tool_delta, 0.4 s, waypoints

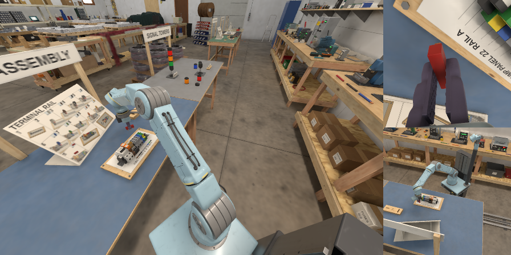R -375 517 571, 0 100 0, 54 0 -84, 11. Base. Camera 1465, 0 67 74, 100 0 0

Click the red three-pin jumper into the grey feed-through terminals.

R501574467500500449489 B500500500
